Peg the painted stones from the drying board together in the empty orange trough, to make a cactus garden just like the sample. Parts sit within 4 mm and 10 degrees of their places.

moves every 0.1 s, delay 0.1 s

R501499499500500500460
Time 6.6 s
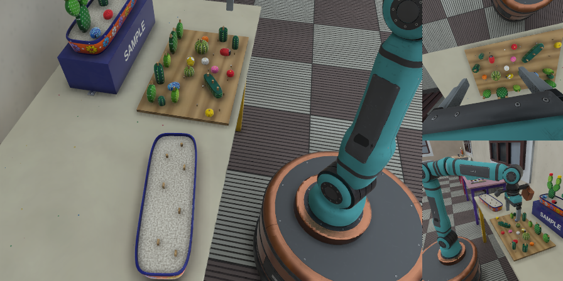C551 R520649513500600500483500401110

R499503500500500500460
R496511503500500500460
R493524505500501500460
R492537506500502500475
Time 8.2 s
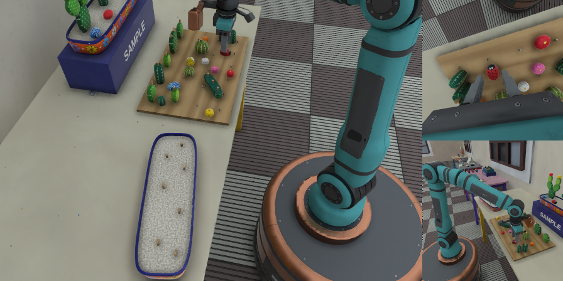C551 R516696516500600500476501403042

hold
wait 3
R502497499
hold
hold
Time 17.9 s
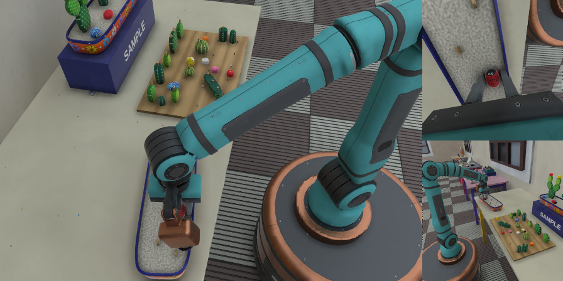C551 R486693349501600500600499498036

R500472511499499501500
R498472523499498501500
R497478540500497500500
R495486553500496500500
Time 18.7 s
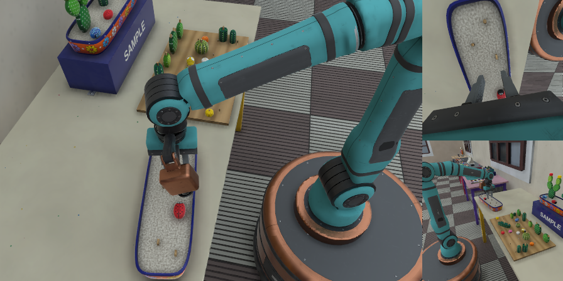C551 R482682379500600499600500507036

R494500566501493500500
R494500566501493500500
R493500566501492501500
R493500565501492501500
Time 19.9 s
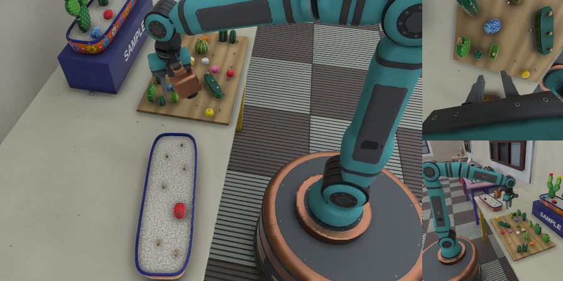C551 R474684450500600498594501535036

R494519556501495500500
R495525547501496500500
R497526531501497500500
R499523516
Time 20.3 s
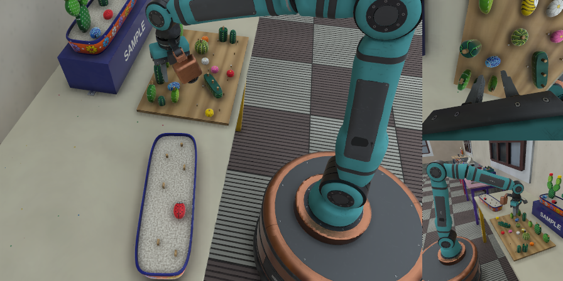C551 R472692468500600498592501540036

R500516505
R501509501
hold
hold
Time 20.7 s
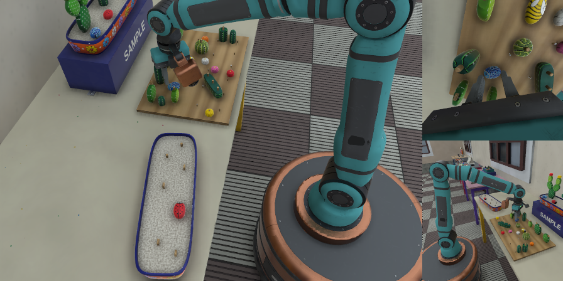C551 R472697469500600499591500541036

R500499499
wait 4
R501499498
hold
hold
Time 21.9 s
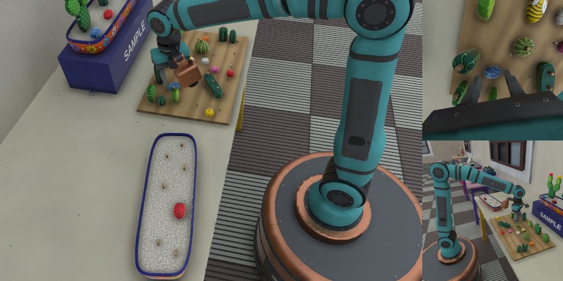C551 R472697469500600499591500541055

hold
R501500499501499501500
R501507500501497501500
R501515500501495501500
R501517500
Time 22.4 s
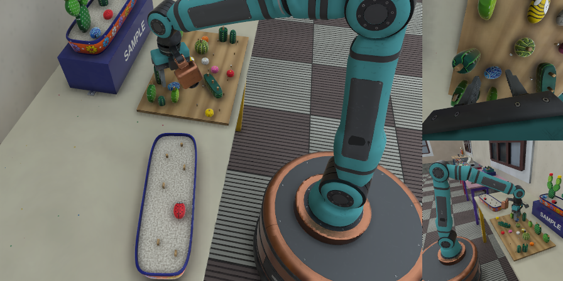C551 R472699469499600500590501544055

R501513499
R501506499
hold
hold
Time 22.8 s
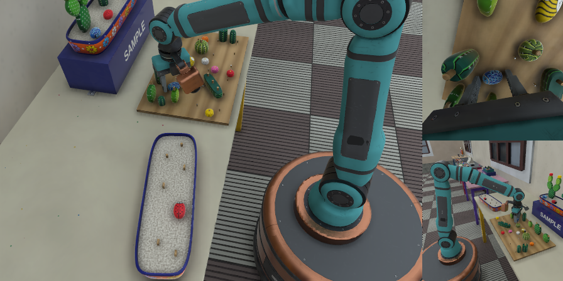C551 R472703469499600500589501545055

hold
R500499500500500500460
R500499500500500500460
R500499499500500500460
R501499499500500500490
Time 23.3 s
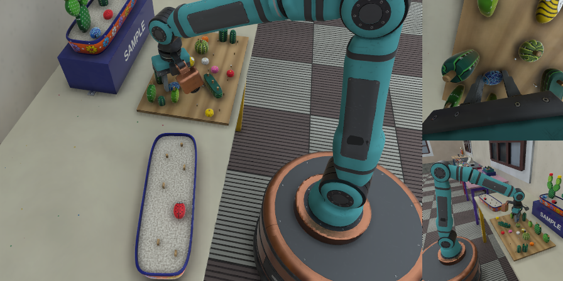C551 R472703469499600500589501545040

R501499499500500500490
R501499499500500500490
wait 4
R501489500
R501477498
R501463491500504500500
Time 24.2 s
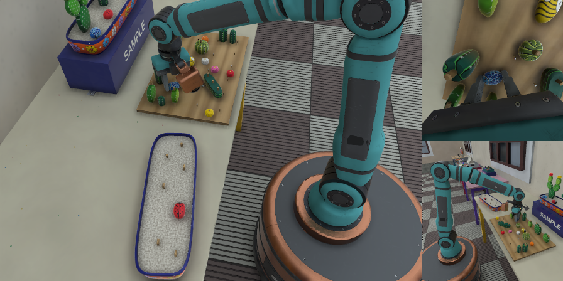C551 R472700469499600500589501545040

R502457481500508500500
R504459466500513500500
R506465452500516500500
R507475441500520500500
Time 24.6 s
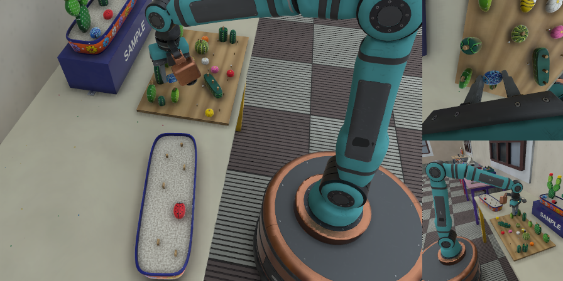C551 R473687461499600500594500535040

R507483436500522500500
R507489435500524500500
R507493434499525500500
R507497434499527500500
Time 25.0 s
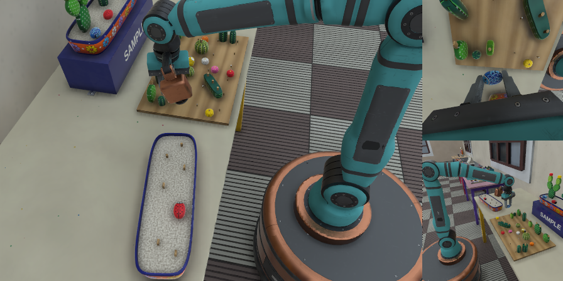C551 R475681435500600501600500503040

R507498434499528501500
R507499434500529501500
R507499434499530501500
R507499434499530500500
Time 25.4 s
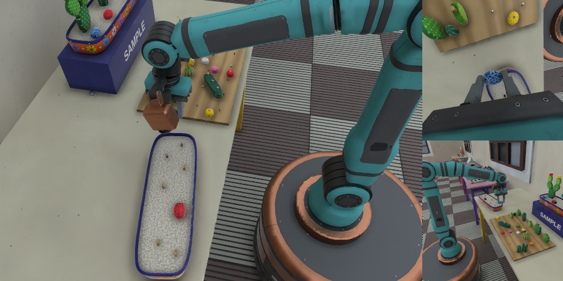C551 R477681411500600502594501466040

R507500434499531500500
R507500434499531500500
R507500434499531500500
R507499434499530500500
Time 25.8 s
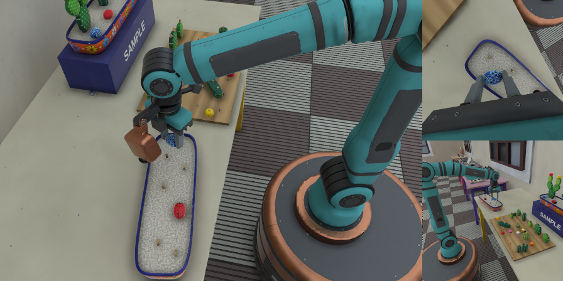C551 R479681387500600501574501433040

R507500434500530500500
R507500434500529501500
R507500434499528501500
R507499434499527500500
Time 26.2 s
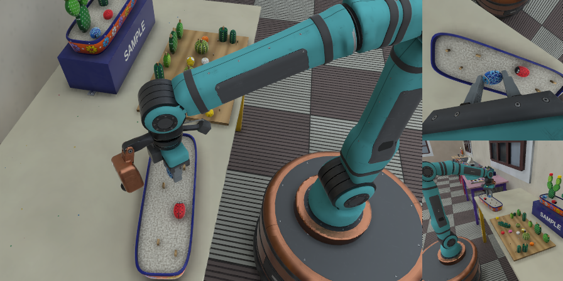C551 R482681363500600502545501411040

R507499434499525500500
R506500434499523500500
R507501435499521500500
R506506439499518500500
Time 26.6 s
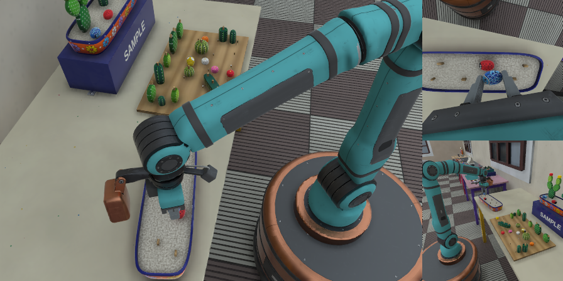C551 R484681339500600501516501401040

R506510445499515500500
R504516461500511500500
R503517478500507500500
R501514492
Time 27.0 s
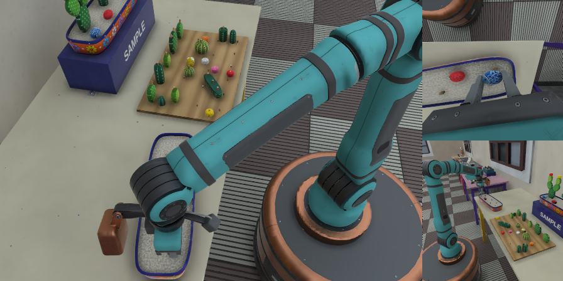C551 R485686323501600501500501400040

R501509498499501500500
hold
hold
hold
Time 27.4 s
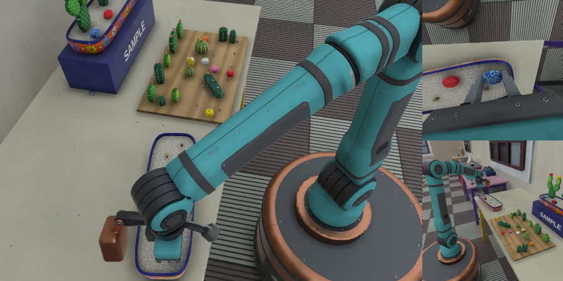C551 R485689323501600501500501400040

hold
hold
R501499502
hold
hold
R501498501
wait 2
R501500501500499501500
R501503501500498501500
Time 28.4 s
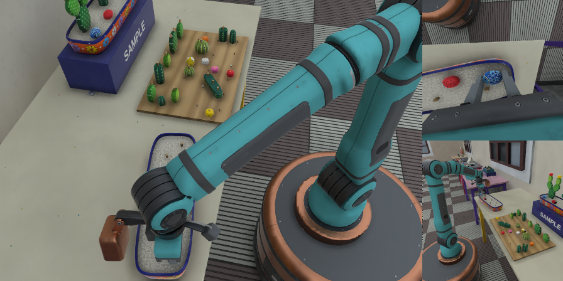C551 R485689323501600501500501400040

R501505501
R501507501
R501508501
R501508501
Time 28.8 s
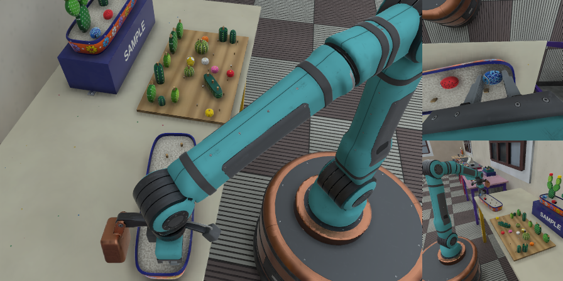C551 R485691323500600501501501400040

R501507501
R501505501
R501501501
R501498501
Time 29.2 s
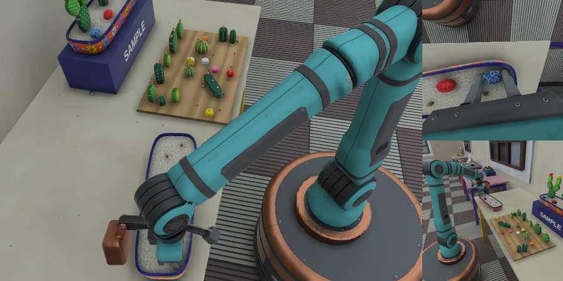C551 R485693323500600501501501400040

hold
hold
R501498501500500500511
hold
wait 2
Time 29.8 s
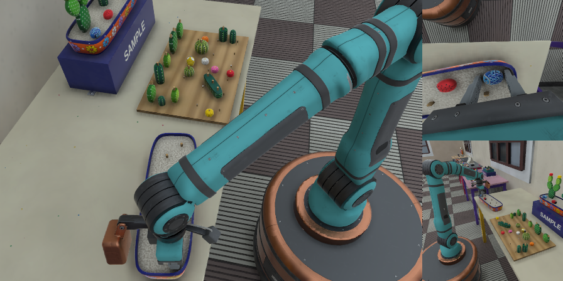C551 R485693323500600501501501400051

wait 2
R501489500
R501479501
R502471510499498500500
R501470522499496500500
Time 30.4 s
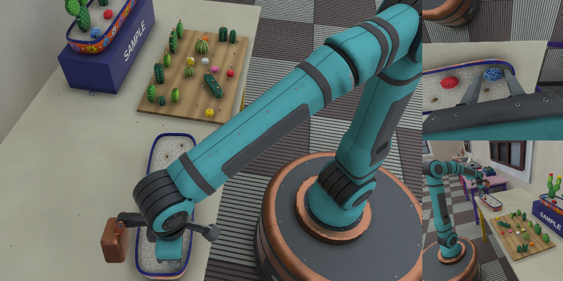C551 R485688324500600501502501400051

R500478540500493500500
R500486553500491500500
R501494562500489500500
R501497564500488500500
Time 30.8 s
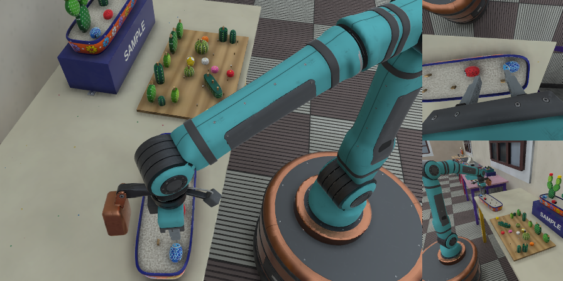C551 R485682341500600500512500401051

R500499565500486500500
R500499565500485500500
R500499566501484500500
R500499566501484501500
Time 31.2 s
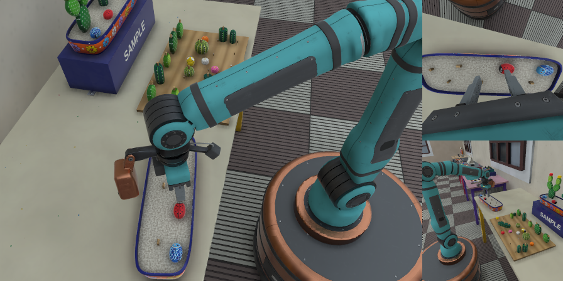C551 R485682365500600499530499405051

R500499565501483501500
R500500565500482500500
R500500565501481500500
R500500566501481500500
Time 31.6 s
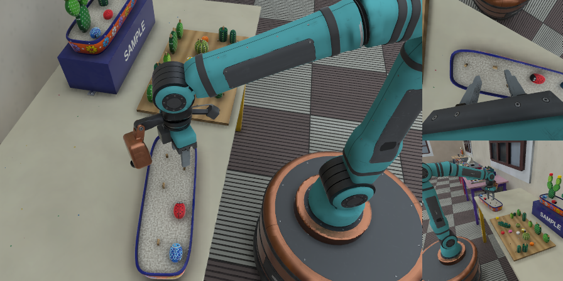C551 R485682388500600499551499414051

R500499566501481501500
R500499565501480500500
R500499565501480500500
R500500565501480500500
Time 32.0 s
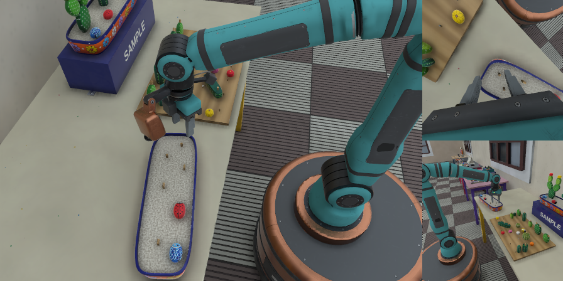C551 R485682409500600499568500427051

R500500566500480500500
R500500565501480500500
R500500565501481500500
R500500565501481500500
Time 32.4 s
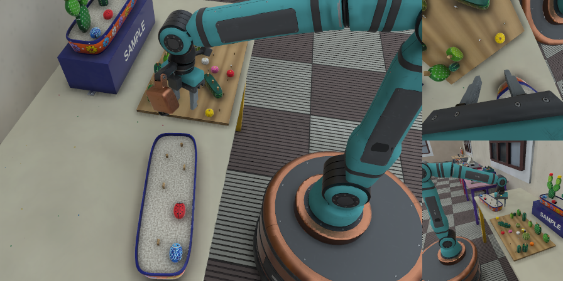C551 R485682436500600499586500449051

R499499566501481500500
R499499566501482500500
R499500565501483500500
R500500565501483500500
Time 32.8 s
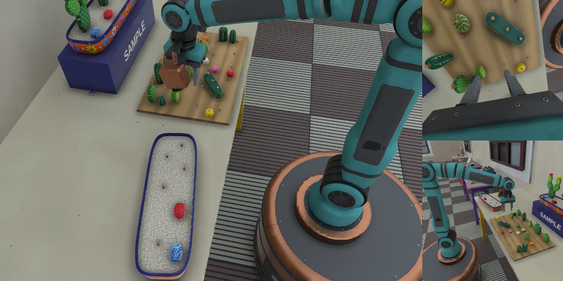C551 R485682460500600499595500470051

R500501565501484500500
R500502565501485500500
R499506565501487500500
R499511563501488500500
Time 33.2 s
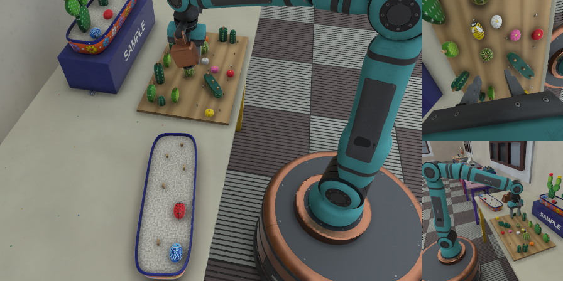C551 R485684483500600499599500489051

R499518557501490500500
R500524547501491499500
R500526530501493499500
R500523516
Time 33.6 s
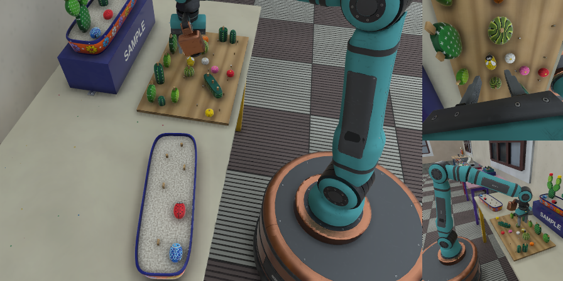C551 R485690500500600499600500500051

R500515505501498500500
R500509501
hold
hold
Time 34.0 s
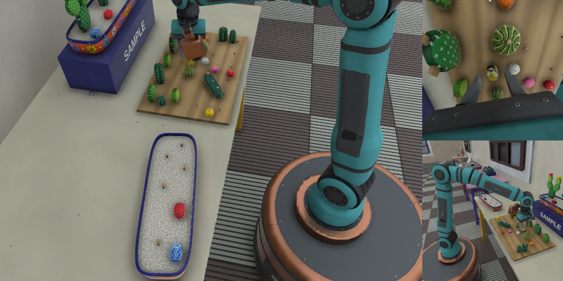C551 R485696503500600499600500503051

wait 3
R501499498
hold
R501498498
R500498498
hold
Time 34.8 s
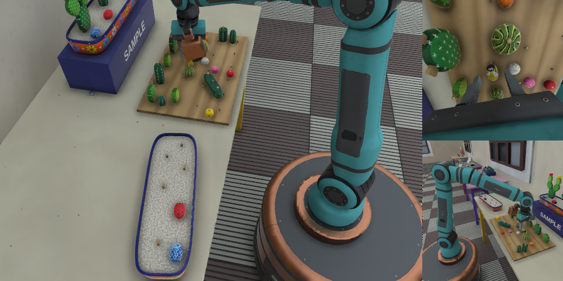C551 R485696503500600500600500503051

hold
hold
R501504499500502501491
R501509499501504501500
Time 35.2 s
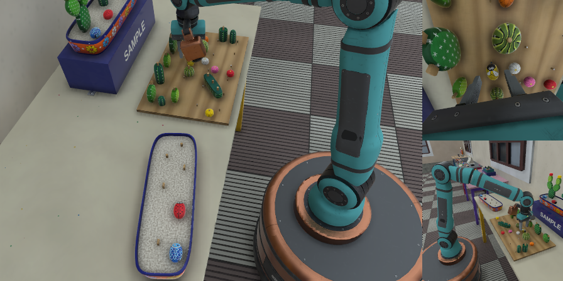C551 R484697502500600499600500502042

R501511499
R500508499
R501504499
hold
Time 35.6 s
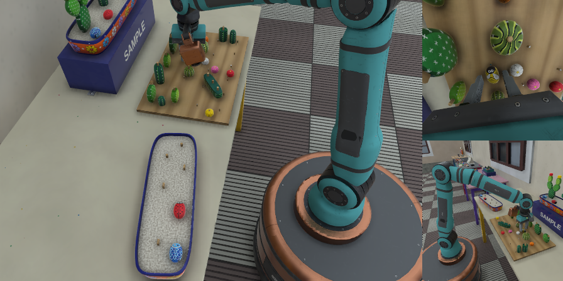C551 R484701502500600500600500499042

R501499499500500501500
hold
hold
R500498500500500500460
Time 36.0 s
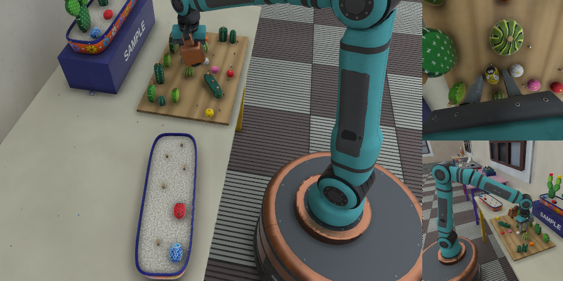C551 R485701502499600500600501499042

R500498500500500500460
R501498499500500500468
R501499499
hold
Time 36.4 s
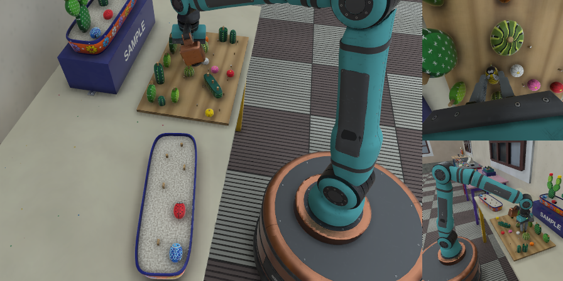C551 R485700502499600500600501499026

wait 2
R501489499
R501479497500501500500
R501468488500507500500
R501465476500515500500
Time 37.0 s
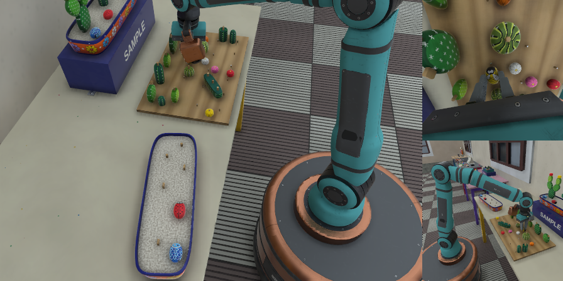C551 R485696502499600500600501498026

R501469460500524500500
R501477446500531500500
R502486438500538500500
R502491436500542500500
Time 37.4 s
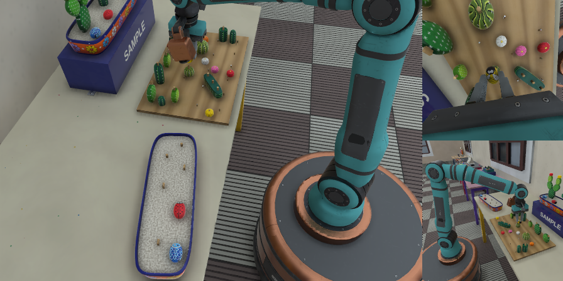C551 R485686484500600501592501461026

R503493438500544500500
R503495441500545500500
R502495444500545501500
R502495446500545501500
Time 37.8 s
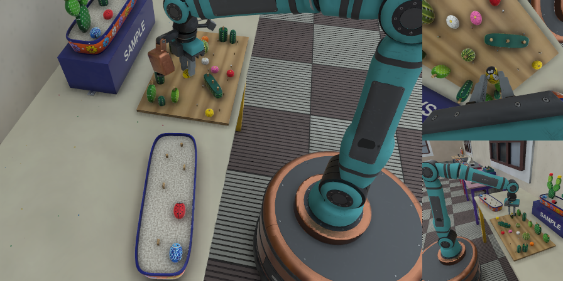C551 R485684463500600502556501417026

R502496447499545501500
R502495448499546500500
R502495448499546500500
R502495449500546500500
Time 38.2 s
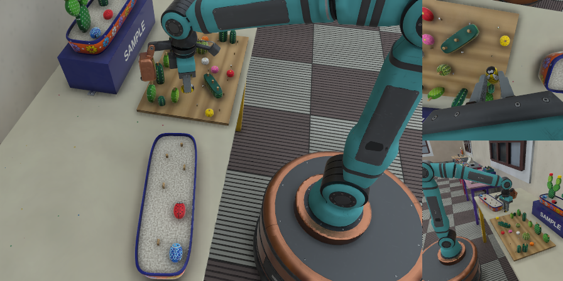C551 R485683443501600501502501400026

R502496448500545501500
R502496448500545500500
R502495447500545500500
R502495446500546500500
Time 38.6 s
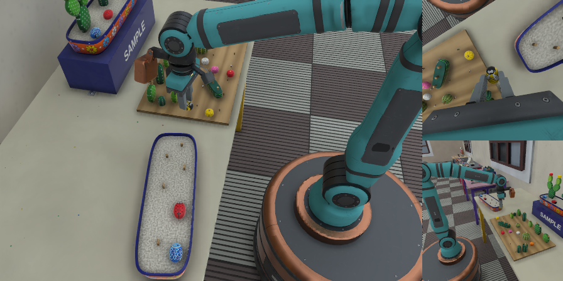C551 R486681424501600501447501415026

R502495443500546500500
R503495441499545500500
R502494438499544500500
R502495437499541500500
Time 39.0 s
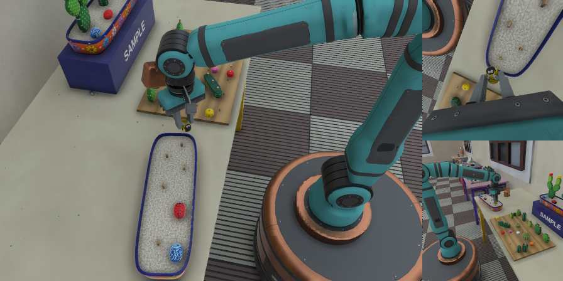C551 R486680403501600501409501458026

R502500439500536500500
R502506446500529500500
R502513461499521500500
R501516478499513500500
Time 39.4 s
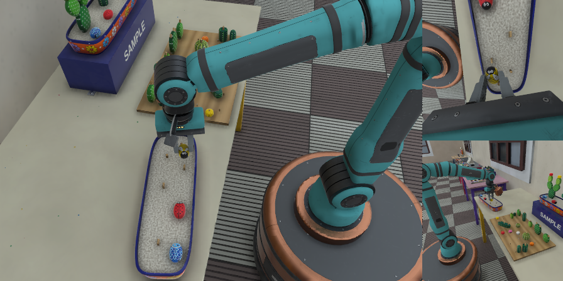C551 R487682383501600501400501496026

R501513491
R501508498
R501503500500501500500
hold
